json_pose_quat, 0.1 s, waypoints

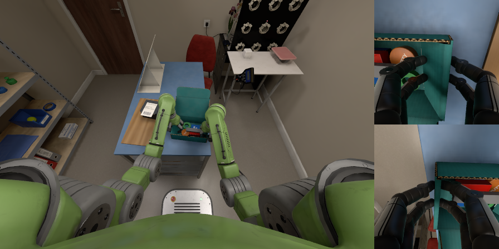R 476 -125 903, 17 -1 -98, 6 100 0, 2, tips 18 -7 145, 18 11 146, -18 9 145, -18 -10 146. L 518 77 880, -1 -9 -100, 14 99 -9, 35, tips 19 27 146, 18 -24 146, -18 -24 146, -18 27 146. Base. Head 0 57. Camera 102 0 1581, 54 0 -84, 0 -100 0
{"right": {"position": [0.476, -0.125, 0.903], "rotation": [0.087, 0.032, 0.996, -0.001], "gripper": 0.002, "thumb": [0.018, -0.007, 0.145], "index": [0.018, 0.011, 0.146], "middle": [-0.018, 0.009, 0.145], "ring": [-0.018, -0.010, 0.146]}, "left": {"position": [0.518, 0.077, 0.880], "rotation": [0.001, -0.068, -0.997, 0.044], "gripper": 0.035, "thumb": [0.019, 0.027, 0.146], "index": [0.018, -0.024, 0.146], "middle": [-0.018, -0.024, 0.146], "ring": [-0.018, 0.027, 0.146]}, "base": [0.000, 0.000, 0.000], "head": [0.002, 0.998]}

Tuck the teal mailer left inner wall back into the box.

{"right": {"position": [0.475, -0.124, 0.900], "rotation": [0.086, 0.033, 0.996, -0.002], "gripper": 0.000, "thumb": [0.017, 0.024, 0.123], "index": [0.019, -0.033, 0.113], "middle": [-0.017, -0.031, 0.115], "ring": [-0.017, 0.032, 0.116]}, "left": {"position": [0.518, 0.080, 0.874], "rotation": [-0.001, -0.068, -0.998, 0.013], "gripper": 0.021, "thumb": [0.019, 0.021, 0.145], "index": [0.018, -0.014, 0.143], "middle": [-0.018, -0.014, 0.144], "ring": [-0.018, 0.016, 0.144]}, "head": [-0.006, 0.998]}
